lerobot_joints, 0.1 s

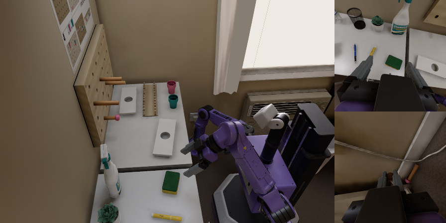R joints 97 49 8 101 12 93 28, 338 -595 186, 9 -90 -42, -48 33 -81, 18. L joints 159 26 76 61 -29 -120 75, 491 185 953, 71 0 -71, 0 -100 0, 94. Torso joints 191. Base. Camera 586 750 1723, -4 -74 -67, -100 6 -2
{"right_j1.pos": 96.9, "right_j2.pos": 48.8, "right_j3.pos": 8.0, "right_j4.pos": 100.5, "right_j5.pos": 11.8, "right_j6.pos": 93.0, "right_j7.pos": 28.3, "right_grip.pos": 19, "left_j1.pos": 158.8, "left_j2.pos": 26.0, "left_j3.pos": 75.6, "left_j4.pos": 61.4, "left_j5.pos": -28.8, "left_j6.pos": -119.8, "left_j7.pos": 74.7, "left_grip.pos": 100, "t1.pos": 191.2, "forward.pos": 0.0, "left.pos": 0.0, "turn_left.pos": 0.0}

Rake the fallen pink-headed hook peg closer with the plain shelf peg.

{"right_j1.pos": 96.5, "right_j2.pos": 48.8, "right_j3.pos": 8.7, "right_j4.pos": 100.0, "right_j5.pos": 12.7, "right_j6.pos": 92.9, "right_j7.pos": 28.0, "right_grip.pos": 0, "left_j1.pos": 158.8, "left_j2.pos": 26.0, "left_j3.pos": 75.6, "left_j4.pos": 61.4, "left_j5.pos": -28.8, "left_j6.pos": -119.8, "left_j7.pos": 74.7, "left_grip.pos": 100, "t1.pos": 191.2, "forward.pos": 0.1, "left.pos": 0.0, "turn_left.pos": 0.0}
